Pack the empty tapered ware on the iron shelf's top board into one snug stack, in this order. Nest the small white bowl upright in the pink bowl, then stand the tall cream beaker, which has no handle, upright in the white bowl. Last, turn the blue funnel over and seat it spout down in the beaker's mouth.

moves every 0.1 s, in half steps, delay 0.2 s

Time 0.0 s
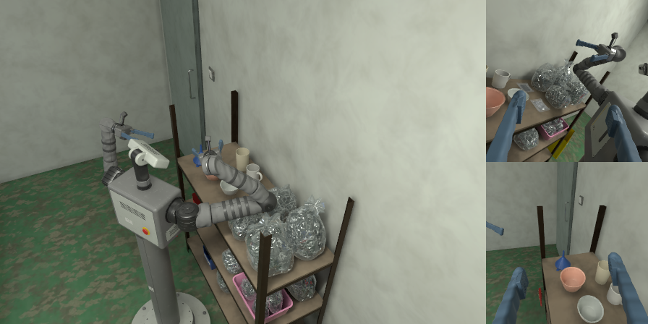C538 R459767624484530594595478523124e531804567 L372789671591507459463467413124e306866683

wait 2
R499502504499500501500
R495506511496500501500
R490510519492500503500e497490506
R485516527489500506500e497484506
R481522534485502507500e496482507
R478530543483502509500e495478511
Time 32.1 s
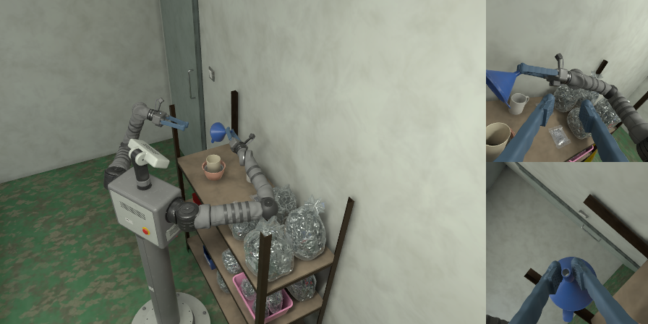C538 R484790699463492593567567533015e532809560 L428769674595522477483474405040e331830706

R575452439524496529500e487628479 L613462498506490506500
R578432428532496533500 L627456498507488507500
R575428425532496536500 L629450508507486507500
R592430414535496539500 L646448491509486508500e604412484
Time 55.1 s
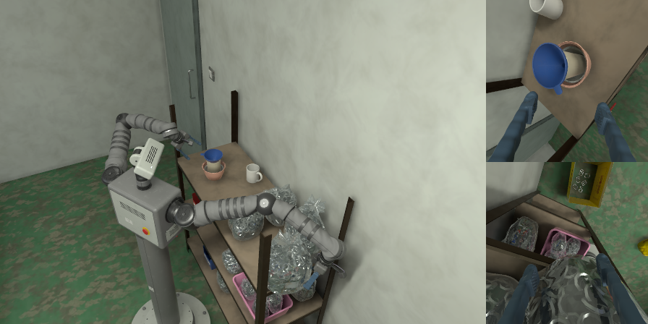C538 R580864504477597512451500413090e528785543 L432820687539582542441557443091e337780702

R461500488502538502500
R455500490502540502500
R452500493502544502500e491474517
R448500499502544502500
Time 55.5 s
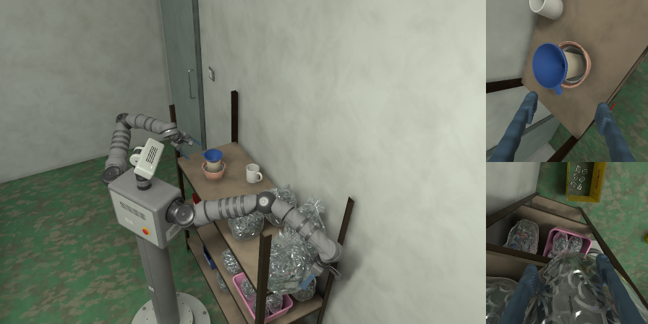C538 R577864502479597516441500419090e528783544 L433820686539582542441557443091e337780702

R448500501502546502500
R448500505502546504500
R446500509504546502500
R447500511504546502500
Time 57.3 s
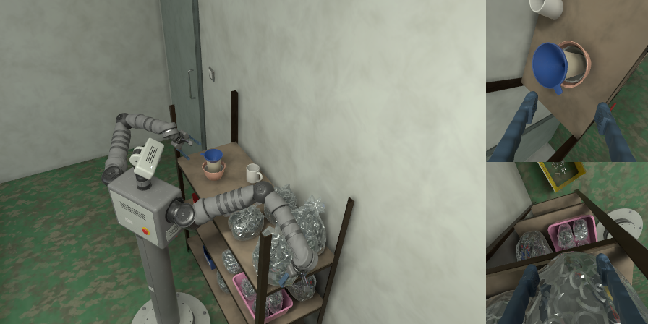C538 R559864501490596527407500464090e525777552 L432820687539582542441557443091e337780702

R544500506498456498500
R545500516498452498500
R543500524498450500500
R542500532498450500500
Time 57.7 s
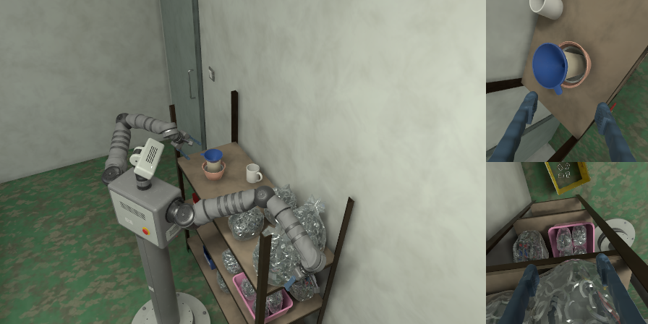C538 R565864499485596524414500448090e526778547 L432820687539582542441557443091e337781702

R538500538500450500500
R534500540500450498500
R531500544500450498500
R527500549500450498500
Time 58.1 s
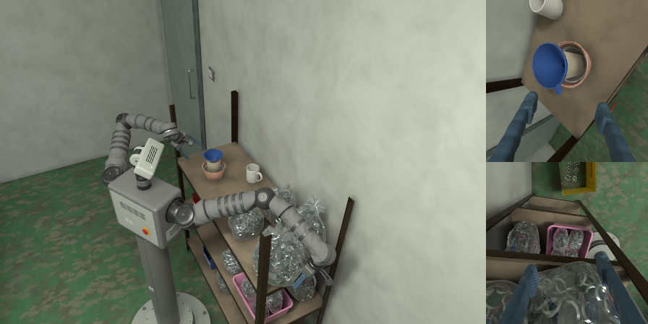C538 R571864503479596519432499427090e527780547 L432820687539582542441557443091e337780702

R519500551500454500500
R513500547500458500500
R500500536500470500500
R489500525
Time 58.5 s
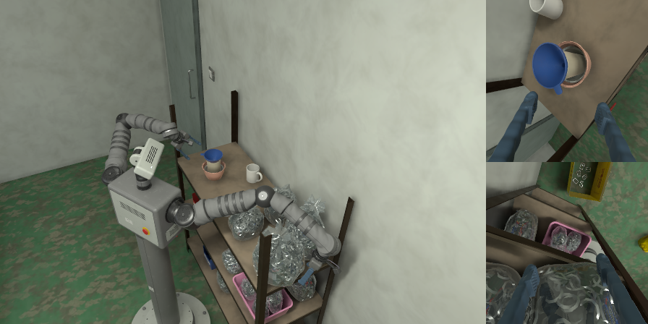C538 R576864510475596512455500411090e527780551 L432820687539582542441557443091e337780702

R483500515
R482500509502498500500
R482500505
R486500503
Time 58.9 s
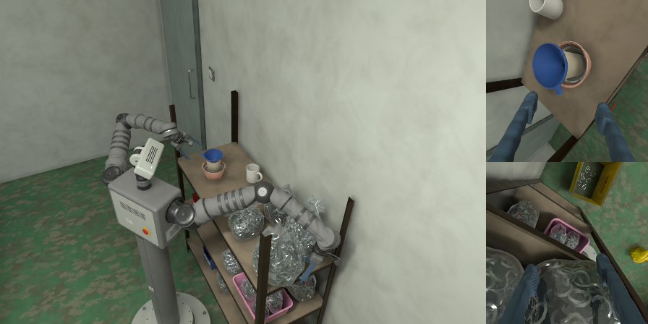C538 R576864515474596509466500406091e526778556 L432820687539582542441557443091e337780702

hold
hold
R480500495500508502500
R467500492500520502500
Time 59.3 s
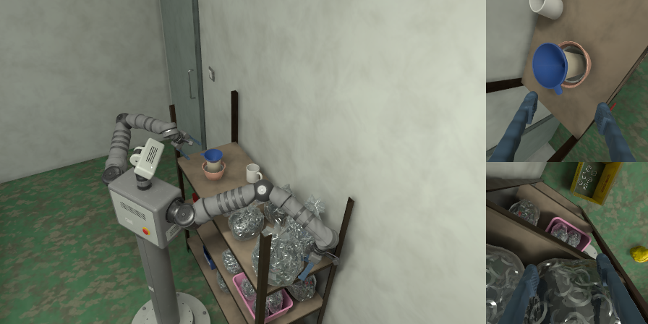C538 R574864516475596509466500406091e525777557 L432820687539582542441557443091e337780702

R455500488500530504500e492482502
R449500485500532504500
R449500487502532504500
R447500489502532504500
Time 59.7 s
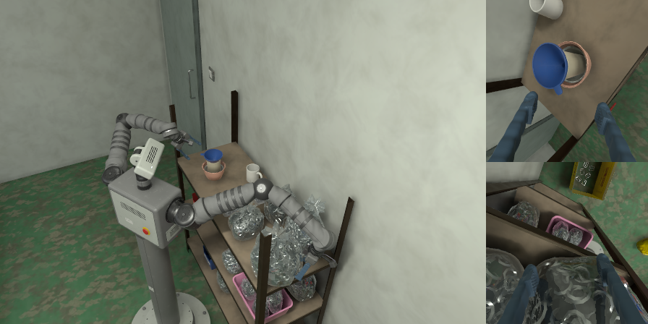C538 R571864516476596513455500411092e525776558 L432820687539582542441557443091e337780702

R448500495502536504500
R448500501502538504500
R450500505502540504497
R450500507502540504496
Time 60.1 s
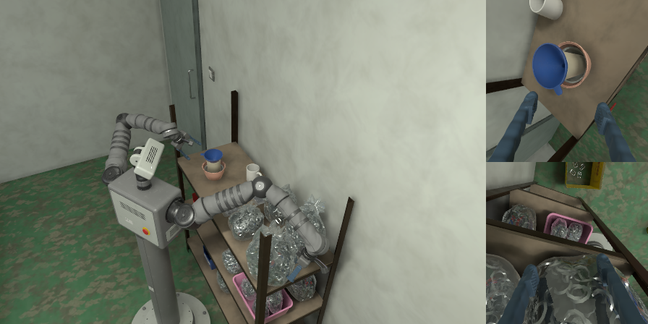C538 R564864513478596517440500420091e523773558 L433820686539582542441557443091e337780702

R451500511502542504509
R449500513502542504500
R449500515502542504500
R453500517502540502500
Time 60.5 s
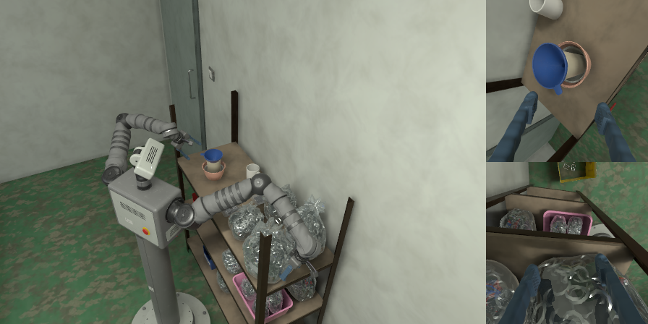C538 R557864513481596522426500433087e522771561 L432820686539582542441557443091e337780702

R465500514502532502500
hold
hold
hold
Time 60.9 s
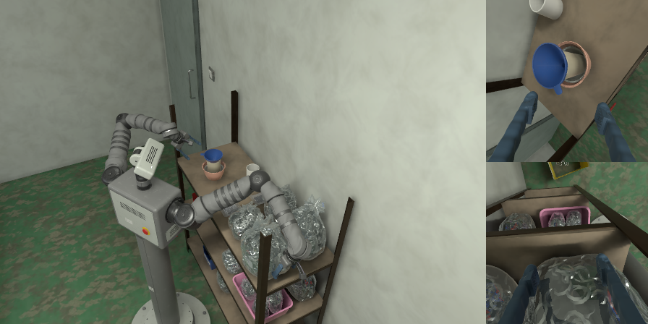C538 R550864514484595525415500447090e521770565 L432820686539582542441557443091e337780702

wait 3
R504500504502502502500
R512498499500498500500
R525496489498490498500
R537490476496484496500
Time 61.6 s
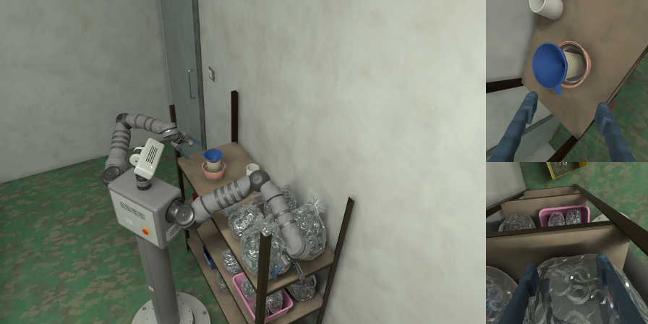C538 R550864514484595526415500448090e521770565 L432820686539582542441557443091e337780702

R544472468492478492500
R548448465487478491500
R548420469483478485500
R548400471479480483500
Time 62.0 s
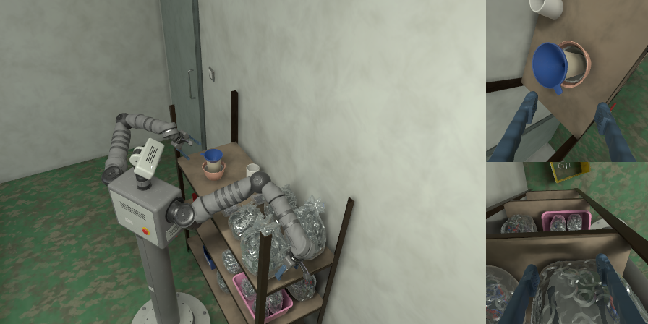C538 R554863512484596523419500441090e522771562 L432820687539582542441557443091e337781702

R545384475477482479500
R539376478477484479500
R531368484475488477500
R525362487475494475500
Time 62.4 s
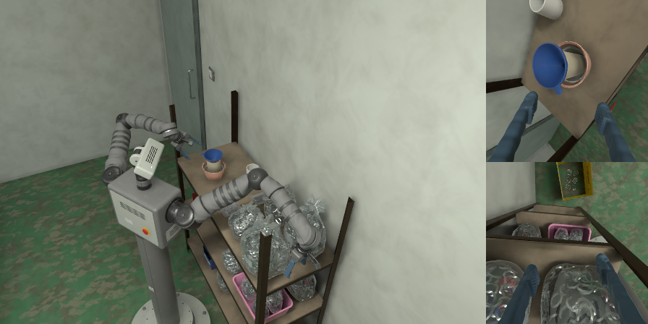C538 R562848507490599511426500432090e519766564 L432820687539582542441557443091e337780702

R520356491472496471500
R516354493472498472500e445454555
R514358495472500471500e447460551
R512366495474500473500
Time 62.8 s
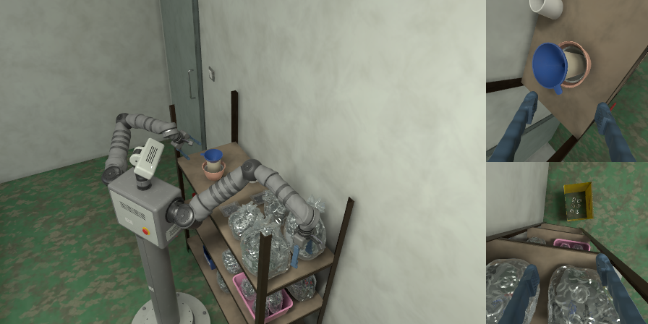C538 R567827504504600497430500428090e512758571 L432820687539582542441557443091e337780702

R510392497479500479500
R508420498485500485500
R506454500
R504478500496500496500
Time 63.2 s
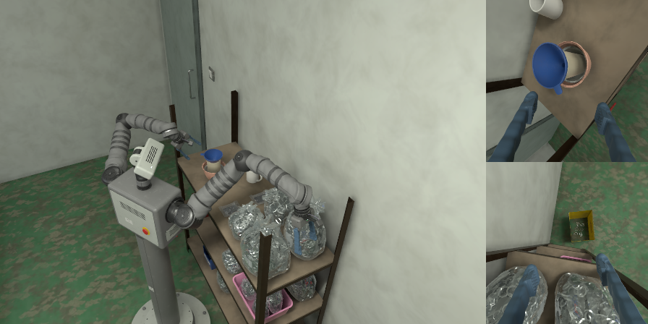C538 R569805504519597482430500428090e504752579 L432820687539582542441557443091e337780702

R500494500
hold
hold
hold
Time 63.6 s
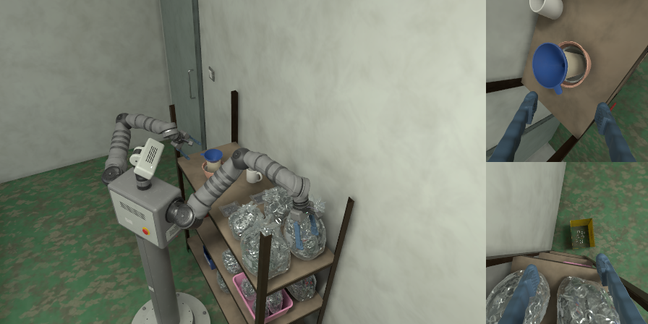C538 R570799504522595479430500428090e502751580 L432820687539582542441557443091e337780702

hold
hold
hold
hold
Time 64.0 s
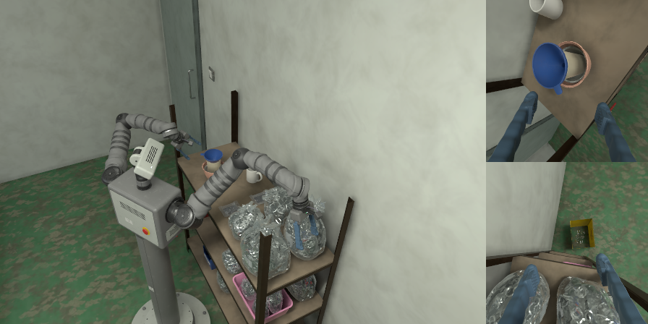C538 R569799504522595479430500428090e502751581 L432820687539582542441557443091e337780702

hold
hold
hold
hold
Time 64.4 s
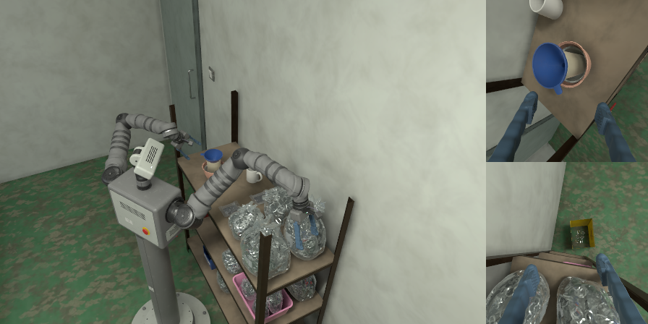C538 R569799504522595479431500428090e502751581 L432820687539582542441557443091e337780702

done
